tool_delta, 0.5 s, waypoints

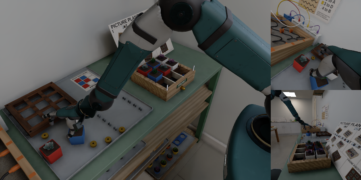R -258 617 490, -24 96 -17, -84 -12 53, 85, tips 15 30 123, 26 143 97, 12 118 122. Base. Camera 730, -1 65 76, 100 1 0

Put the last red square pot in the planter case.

R547509534504507502500t500500500i500500500m500500500 B500500500
